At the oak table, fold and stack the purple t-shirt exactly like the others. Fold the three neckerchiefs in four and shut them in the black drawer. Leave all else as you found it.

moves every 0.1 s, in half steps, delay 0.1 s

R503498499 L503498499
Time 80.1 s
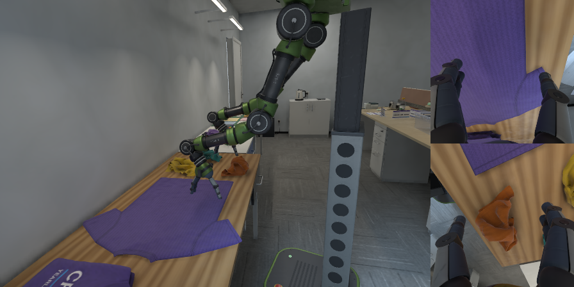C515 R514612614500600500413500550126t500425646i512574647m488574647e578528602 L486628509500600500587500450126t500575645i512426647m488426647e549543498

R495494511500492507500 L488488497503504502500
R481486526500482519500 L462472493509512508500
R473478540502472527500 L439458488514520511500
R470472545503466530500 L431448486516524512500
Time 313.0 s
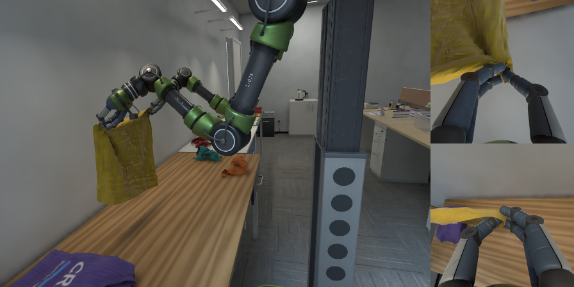C515 R425530541430570492507518598000t500496645i512504647m488502646e535538535 L406531461433571523454485412000t500508644i512496647m488495644e516540429

hold
hold
hold
hold
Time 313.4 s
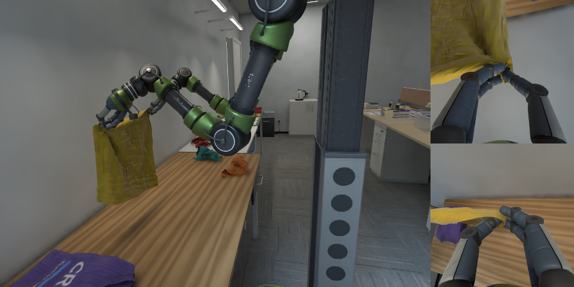C515 R425530541430571492507518598000t500496645i512504647m488502646e535538535 L406531461433571523454485412000t500508644i512496647m488495644e516540429

hold
hold
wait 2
R503504499 L503504499
R503516499e497516501 L503516499e497516501
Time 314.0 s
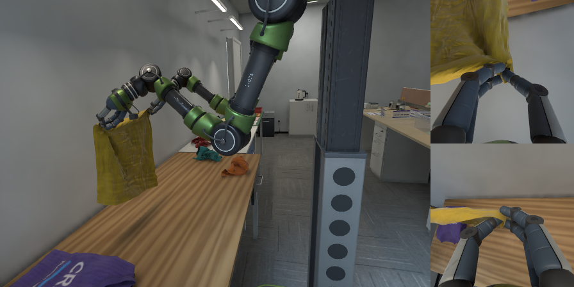C515 R425530541430570492507518598000t500496645i512504647m488502646e535538535 L406531461433571523454485412000t500508644i512496647m488495644e516540429

R503534499e497534501 L504534498e497534501
R504552498e500550500 L504552498e500550500
R501560498e501554498 L501560498e501554498
R501558498e500554500 L501558498e500554500
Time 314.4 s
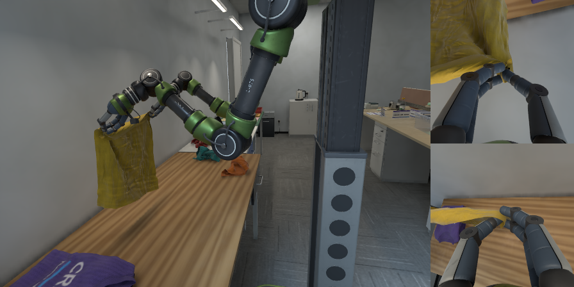C515 R425537541430571492507518598000t500496645i512504647m488502646e535545535 L406537461433571523454485412000t500508644i512496647m488495644e516547429

R503554499e498552499 L501556498e498554499
R504552498e497552501 L504552498e497552501
R504546498e496550502 L504546498e496552502
R503534499e492546502 L503534499e491546504
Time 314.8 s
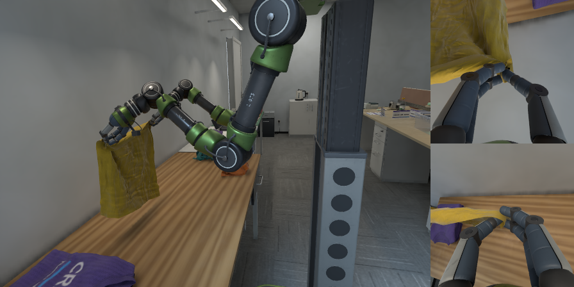C515 R425547541430571492507518598000t500496645i512504647m488502646e536554535 L406547461433571523454485412000t500508644i512496647m488495644e516557429

R503518499
hold
hold
hold
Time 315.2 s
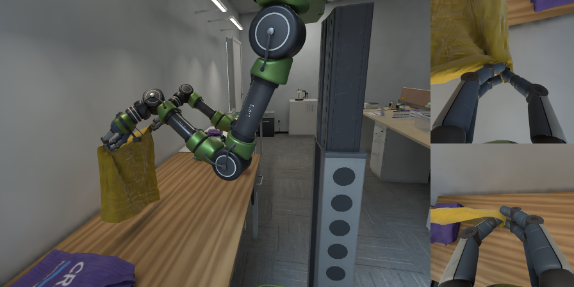C515 R425550541430570492507518598000t500496645i512504647m488502646e535558535 L405550461433571523454485412000t500508644i512496647m488495644e516560429

hold
hold
hold
hold
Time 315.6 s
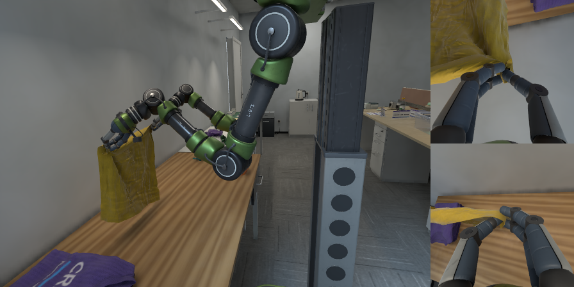C515 R425550541430571492507518598000t500496645i512504647m488502646e535558535 L406551461433571523454485412000t500508644i512496647m488495644e516560429

R515510495 L515512495
R530522493 L530524490
R542532489 L541534488
R547534489498502499500 L545534488499502502500
R551540487499502497500 L548540487498502499500
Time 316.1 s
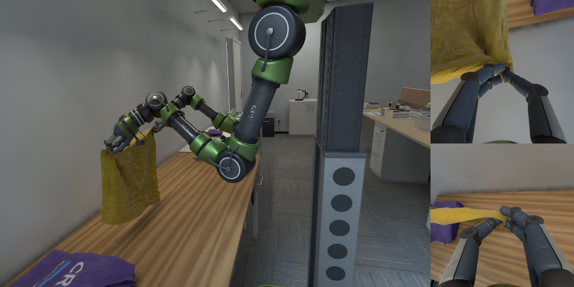C515 R429554540429570492507518598000t500496645i512504647m488502646e541561533 L410555460433571523454485412000t500508644i512496647m488495644e522563426

R551546487500502496500 L551546487498502496500
R553550486501500494500 L553550486498500492500
R553550486500500493500 L556550485496500491500
R556550485501500491500 L556550485498500492500
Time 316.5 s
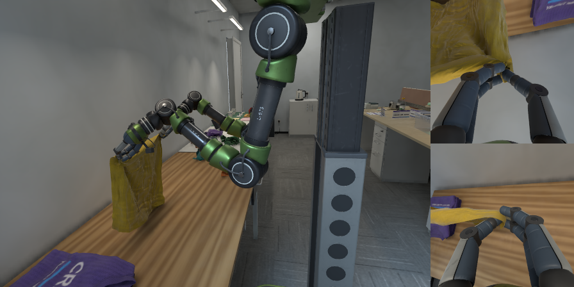C515 R438562538431572493508518598000t500496645i512504647m488502646e550564529 L418563457435572523453485413000t500508644i512496647m488495644e531565422

R556550485501500491500 L556550485498500492500
R558550487501500491500 L556550485498500492500
R556550485500500493500 L556550485498502492500
R556550485500500493500 L556550485498502492500
